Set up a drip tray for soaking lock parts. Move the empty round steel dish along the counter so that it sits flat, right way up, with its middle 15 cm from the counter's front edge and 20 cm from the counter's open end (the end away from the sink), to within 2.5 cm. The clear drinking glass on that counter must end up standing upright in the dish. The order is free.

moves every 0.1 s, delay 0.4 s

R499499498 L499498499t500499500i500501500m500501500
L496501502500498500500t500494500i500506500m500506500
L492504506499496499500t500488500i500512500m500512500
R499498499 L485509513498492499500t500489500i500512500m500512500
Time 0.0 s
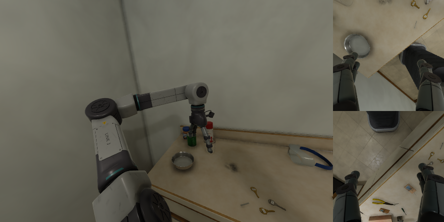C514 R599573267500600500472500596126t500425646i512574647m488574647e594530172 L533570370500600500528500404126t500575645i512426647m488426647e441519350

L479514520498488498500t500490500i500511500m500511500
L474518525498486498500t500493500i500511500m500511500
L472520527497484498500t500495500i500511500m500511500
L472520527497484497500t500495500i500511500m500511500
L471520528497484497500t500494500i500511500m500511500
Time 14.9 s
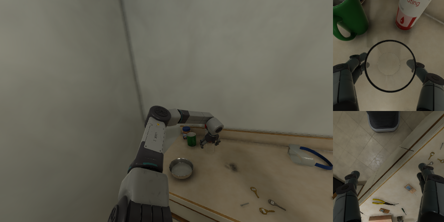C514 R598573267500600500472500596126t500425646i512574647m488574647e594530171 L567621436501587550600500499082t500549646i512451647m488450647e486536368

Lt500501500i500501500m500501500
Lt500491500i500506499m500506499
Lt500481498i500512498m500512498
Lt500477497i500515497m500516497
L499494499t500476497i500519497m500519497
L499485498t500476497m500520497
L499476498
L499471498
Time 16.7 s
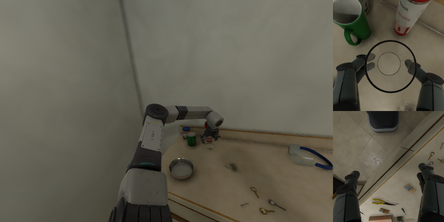C514 R598573267500600500472500596126t500425646i512574647m488574647e594529171 L567611435500587550600500499067t500546645i512463647m488461647e483533367

L458489468500494500500e473465482
L453488467500494501500e470464478
L452490466500494501500e470470477
L451493466499494501500e471473475
L452493467499493500500
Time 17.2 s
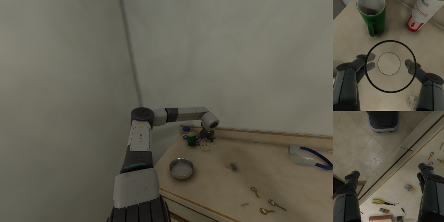C514 R598573267500600500472500596126t500425646i512574647m488574647e594529171 L551608424497586550600499506067t500546645i512463647m488461647e465529364

L452494467499493500500
L451496466499494501500
L456502469500494501500e474489475
L462510473500495501500e475501485
L474518481499496500500e486507496
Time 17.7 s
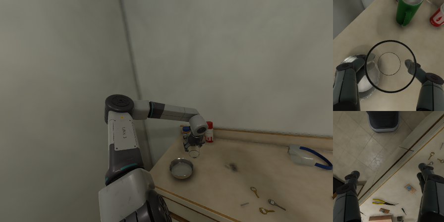C514 R599573267500600500472500596126t500425646i512574647m488574647e594530172 L527605407492586550599499517067t500546645i512463647m488461647e448514349

L485524489
L494523495
L498517498
L499508498
L498501498
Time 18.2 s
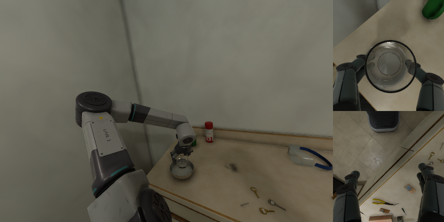C514 R599573267500600500472500596126t500425646i512574647m488574647e595530172 L509611395488587549597499525067t500546645i512463647m488461647e438513342

hold
hold
hold
hold
L500499499t500482498i500514498m500515498
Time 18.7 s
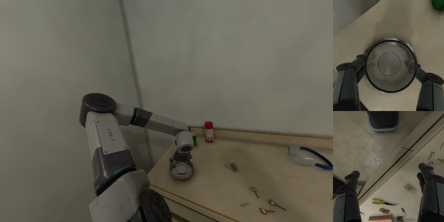C514 R599573267500600500472500596126t500425646i512574647m488574647e594530172 L508618394488587548597500525067t500546645i512463647m488461647e439514344

Lt500494500i500505500m500505500
Lt500501500i500499500m500499500
Lt500501500i500499500m500499500
Lt500501500i500498500m500498500
Lt500502500i500498500m500498500
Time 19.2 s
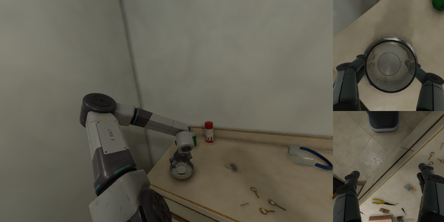C514 R599573267500600500472500596126t500425646i512574647m488574647e594530172 L508618394488587548597500525070t500548645i512461647m488459647e440514345

Lt500505500i500493500m500493500
Lt500511500i500486500m500488500
Lt500512500i500484500m500486500
Lt500507500
Lt500501500
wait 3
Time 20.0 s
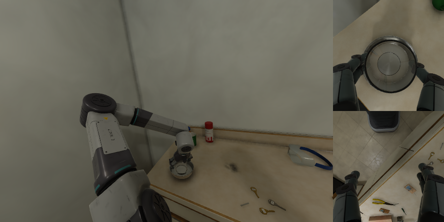C514 R599573267500600500472500596126t500425646i512574647m488574647e594530172 L508618394488587548597500525096t500559646i512446647m488446647e440514344

L499497498
L500490494
L502480489
L504468482e488500490
L505459477e477514493
L505454475e475520496
L505457476e481522501
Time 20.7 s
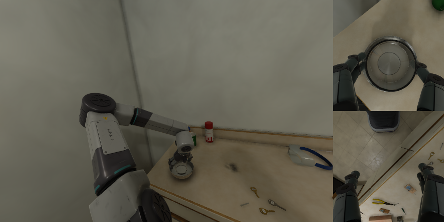C514 R599573267500600500472500596126t500425646i512574647m488574647e594530172 L508616393488587548597500525099t500559646i512443647m488443647e439513342

L504465480e490515502
L504475485e497506501
L502485491e501500501
hold
hold
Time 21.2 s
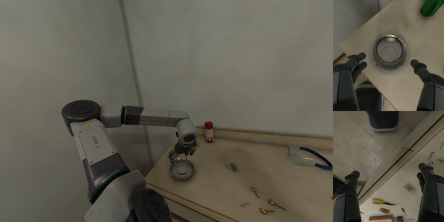C514 R599573267500600500472500596126t500425646i512574647m488574647e595530172 L511595382488587548597499525099t500559646i512443647m488443647e428520340

hold
hold
hold
hold
hold
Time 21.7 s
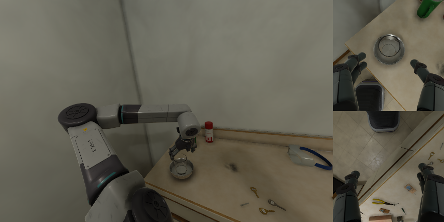C514 R599573267500600500472500596126t500425646i512574647m488574647e594530172 L512591379488587548597500525099t500559646i512443647m488443647e427520339

hold
hold
hold
L499498499
hold
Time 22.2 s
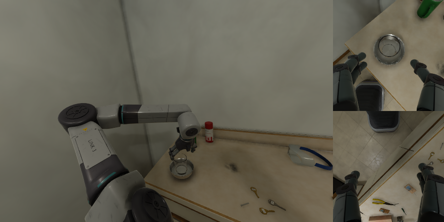C514 R599573267500600500472500596126t500425646i512574647m488574647e594530172 L512591379488587548597500525099t500559646i512443647m488443647e427520339

hold
hold
hold
hold
hold
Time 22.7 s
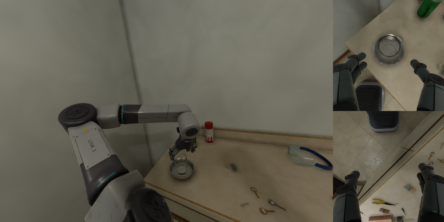C514 R599573267500600500472500596126t500425646i512574647m488574647e594530172 L512591379488587548597500525099t500559646i512443647m488443647e427520339

done
